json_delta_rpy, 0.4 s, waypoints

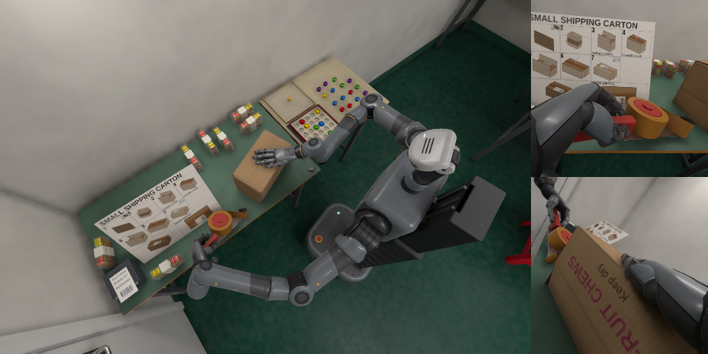R 532 144 922, 34 33 -88, 65 59 47, 26, tips 53 105 74, 33 142 97, 6 153 102, -22 144 97. L 512 576 903, 4 -64 -77, -100 -6 -1, 16, tips 18 -31 123, 25 -65 125, 6 -61 123, -14 -58 119. Base. Camera 208 538 1968, 27 -29 -92, -76 -65 -2

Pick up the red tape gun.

{"right": {"position": {"x": 1.5, "y": -2.1, "z": -10.3}, "rotation": {"roll": -1.2, "pitch": 0.8, "yaw": -0.1}, "grip": 0.26, "thumb": {"thumb_x": 0.7, "thumb_y": -0.8, "thumb_z": 0.3}, "index": {"index_x": -1.0, "index_y": -3.2, "index_z": -0.8}, "middle": {"middle_x": 0.0, "middle_y": -1.2, "middle_z": 2.0}, "ring": {"ring_x": 1.0, "ring_y": -1.8, "ring_z": 2.0}}, "left": {"position": {"x": 1.1, "y": 0.4, "z": 32.0}, "rotation": {"roll": -0.5, "pitch": -0.1, "yaw": 0.0}, "grip": 0.01, "thumb": {"thumb_x": 2.6, "thumb_y": -33.6, "thumb_z": -15.1}, "index": {"index_x": -1.9, "index_y": 20.6, "index_z": -8.1}, "middle": {"middle_x": 0.0, "middle_y": 11.3, "middle_z": -5.4}, "ring": {"ring_x": 0.5, "ring_y": 6.8, "ring_z": -3.3}}}
